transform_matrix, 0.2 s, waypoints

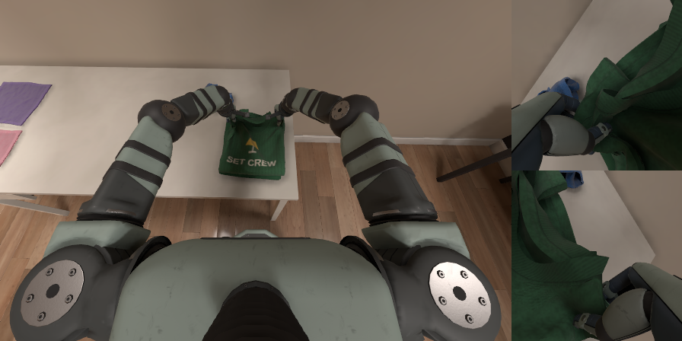R 655 -102 876, -14 -1 -99, 98 16 -14, 3, tips 15 24 105, 18 40 105, 2 39 106, -11 39 102. L 655 103 877, -15 1 -99, -99 1 15, 0, tips 22 -47 100, 17 -63 105, 3 -41 106, -10 -44 102. Base. Head 0 66. Camera 116 0 1549, 40 0 -91, 0 -100 0
right matrix: -0.164 0.977 -0.138 0.655 0.986 0.164 -0.013 -0.102 0.010 -0.138 -0.990 0.876; gripper: 0.003; thumb: 0.015 0.024 0.105; index: 0.018 0.040 0.105; middle: 0.002 0.039 0.106; ring: -0.011 0.039 0.102
left matrix: -0.012 -0.989 -0.148 0.655 -1.000 0.011 0.011 0.103 -0.009 0.148 -0.989 0.877; gripper: 0.000; thumb: 0.022 -0.047 0.100; index: 0.017 -0.063 0.105; middle: 0.003 -0.041 0.106; ring: -0.010 -0.044 0.102
base: 0.000 0.000 0.000
head: -0.001 1.150

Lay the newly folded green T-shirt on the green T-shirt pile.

right matrix: -0.164 0.977 -0.137 0.655 0.986 0.164 -0.013 -0.102 0.010 -0.138 -0.990 0.876; gripper: 0.000; thumb: 0.016 0.060 0.087; index: 0.015 0.020 0.093; middle: 0.005 0.029 0.100; ring: -0.010 0.038 0.102
left matrix: -0.008 -0.989 -0.146 0.655 -1.000 0.006 0.010 0.104 -0.009 0.146 -0.989 0.877; thumb: 0.017 -0.067 0.087; index: 0.017 -0.052 0.103; middle: 0.004 -0.028 0.099
